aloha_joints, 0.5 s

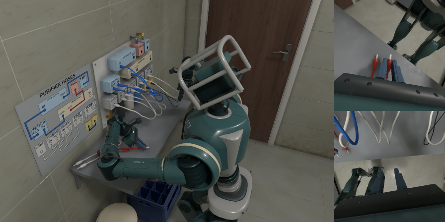R joints 144 92 -116 136 103 -103 37, 300 -344 1052, 17 1 -99, 14 -99 1, 28. L joints 75 11 -85 74 114 -88 -91, 388 -52 890, -54 -29 -79, -46 89 -1, 13. Torso joints 371. Base. Camera -95 795 1763, 32 -77 -56, -92 -39 1
[1.313, 0.187, -1.485, 1.295, 1.982, -1.531, -1.584, 0.12, 2.511, 1.605, -2.026, 2.366, 1.790, -1.796, 0.652, 0.25, 0.371, 0.000, 0.000, 0.000]

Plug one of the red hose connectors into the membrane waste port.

[1.410, 0.200, -1.414, 1.248, 2.068, -1.538, -1.439, 0.00, 2.512, 1.604, -2.025, 2.365, 1.791, -1.796, 0.653, 0.25, 0.371, 0.000, 0.000, 0.000]
